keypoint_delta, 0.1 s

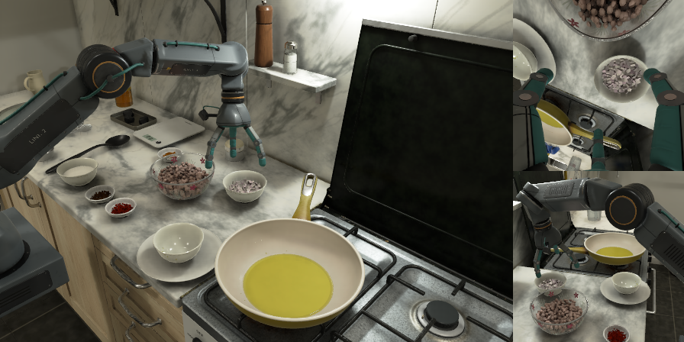R -56 561 1035, 2 96 -27, 81 14 57, 142, tips 0 -79 146, 68 40 147, -69 39 147. Camera 702, 0 50 87, 100 0 0

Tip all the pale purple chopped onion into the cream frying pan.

R517521534516501494497498505t500501500i500500500m500500500
